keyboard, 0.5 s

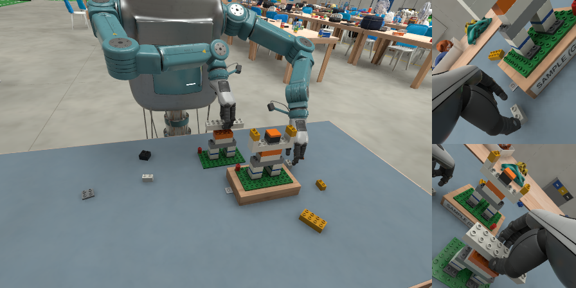R 51 370 656, 0 100 0, 26 0 -97, 25, tips 16 25 124, 23 66 126, 6 66 125. L 293 478 622, 0 100 0, -13 0 99, 25, tips 15 -19 125, 15 -74 126, 6 -44 74. Base. Camera 524, 3 57 82, 100 -6 0

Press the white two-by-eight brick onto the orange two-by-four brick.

R> f2 x15 middle 1 1 0
